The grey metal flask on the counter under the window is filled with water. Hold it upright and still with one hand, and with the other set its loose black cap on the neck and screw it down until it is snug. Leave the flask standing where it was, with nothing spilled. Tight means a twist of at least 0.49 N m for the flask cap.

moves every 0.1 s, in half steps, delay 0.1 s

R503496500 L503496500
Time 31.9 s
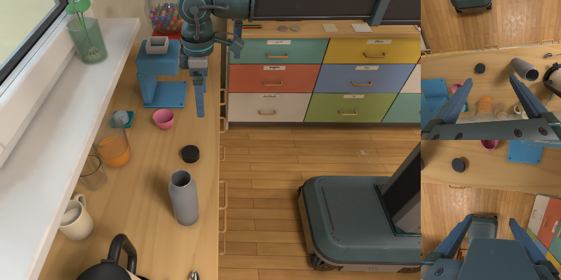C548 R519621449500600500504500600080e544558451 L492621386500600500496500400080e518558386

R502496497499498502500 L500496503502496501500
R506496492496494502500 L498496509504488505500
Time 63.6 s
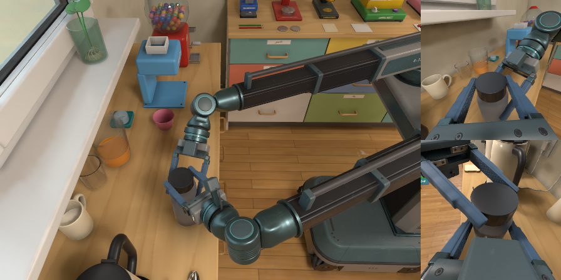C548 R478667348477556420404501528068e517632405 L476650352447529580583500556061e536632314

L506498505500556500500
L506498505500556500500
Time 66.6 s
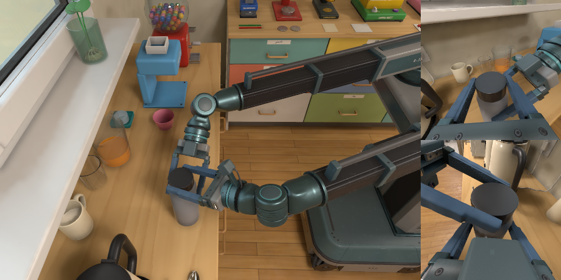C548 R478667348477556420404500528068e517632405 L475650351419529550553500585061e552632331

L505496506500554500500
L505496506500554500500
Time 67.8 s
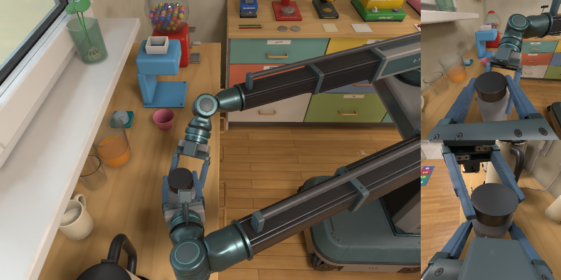C548 R478667347475556421405501531068e518632405 L477651352483529594598500518061e512632304

L502496504500502500500
R503494502500494500512 L502496504500500500511
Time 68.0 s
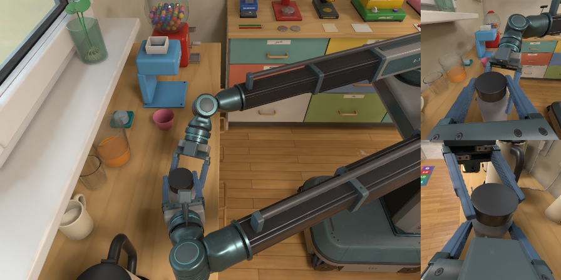C548 R478667347475556421405500531068e518632405 L477651352483529594598500518061e512632304

hold
L500496503500502500500
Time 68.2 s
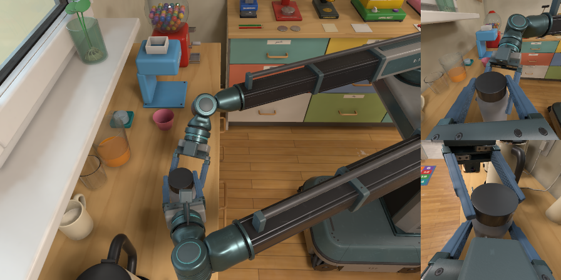C548 R478667347476556420404500530068e517632405 L478651352482529594598500519061e513632304

hold
hold
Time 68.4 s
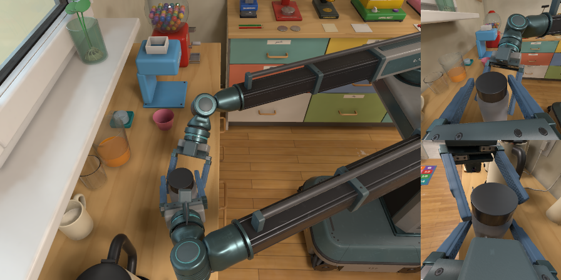C548 R478667348476556420404500529080e517632405 L477651353482529594598500518072e512632304

hold
R505494504 L503496500
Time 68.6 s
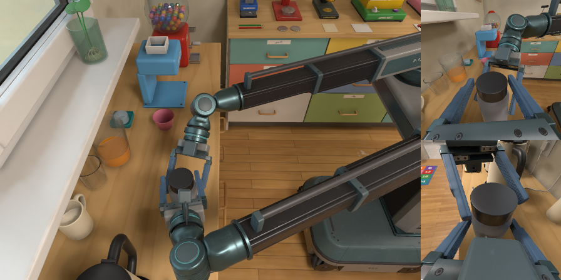C548 R478667348477555420404501528080e517632405 L477651353483529594598500518072e512632304

R506494515 L506496489
R510494533 L509496472500500500508
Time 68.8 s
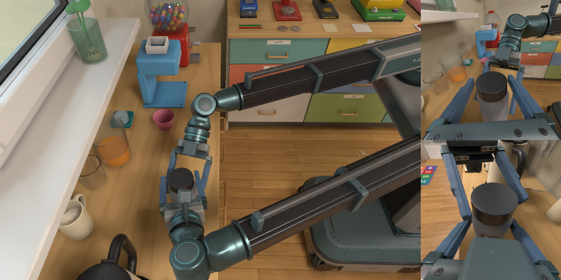C548 R479667348477555420404501528080e517632405 L477651352483529594598500518072e512632304

R516494555 L511494448
R523494572 L515494431
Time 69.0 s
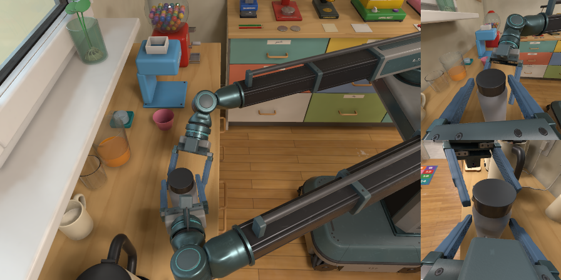C548 R480667352477555420404501528080e518632408 L478651348483529594598500518072e513632302

R524494581500500500500 L517494420
R524494578 L516496422
